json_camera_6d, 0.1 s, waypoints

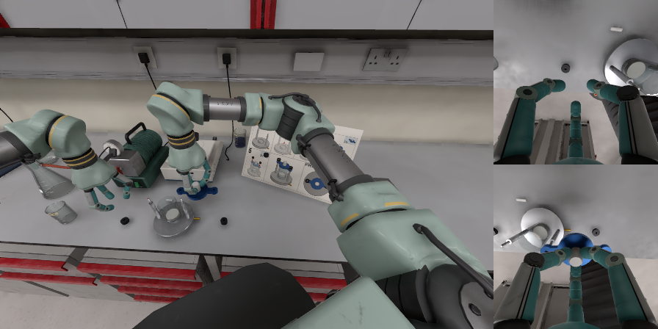R -153 62 494, 0 77 64, 87 32 -38, 16, tips 0 -16 146, 14 8 146, -14 8 146. L -412 108 515, 0 76 64, 86 -33 39, 38, tips 0 28 146, 23 -13 146, -23 -13 146. Base. Head -24 40. Camera 551, 0 -76 -65
{"right": {"position": [-0.153, 0.062, 0.494], "rotation": [0.492, -0.561, 0.666, 0.871, 0.315, -0.378], "gripper": 0.016, "thumb": [0.000, -0.016, 0.146], "index": [0.014, 0.008, 0.146], "middle": [-0.014, 0.008, 0.146]}, "left": {"position": [-0.412, 0.108, 0.515], "rotation": [-0.507, -0.555, 0.660, 0.862, -0.327, 0.387], "gripper": 0.038, "thumb": [0.000, 0.028, 0.146], "index": [0.023, -0.013, 0.146], "middle": [-0.023, -0.013, 0.146]}, "base": [0.000, 0.000, 0.000], "head": [-0.419, 0.697]}

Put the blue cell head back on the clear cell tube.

{"right": {"position": [-0.249, 0.068, 0.492], "rotation": [0.491, -0.560, 0.667, 0.871, 0.320, -0.373], "gripper": 0.002, "thumb": [0.000, -0.004, 0.140], "index": [-0.001, 0.000, 0.137], "middle": [0.001, 0.000, 0.137]}, "left": {"position": [-0.442, 0.160, 0.557], "rotation": [-0.514, -0.557, 0.653, 0.858, -0.327, 0.396], "gripper": 0.039, "thumb": [0.000, 0.027, 0.146], "index": [0.025, -0.014, 0.146], "middle": [-0.024, -0.014, 0.146]}, "base": [0.000, 0.000, 0.001], "head": [-0.413, 0.698]}
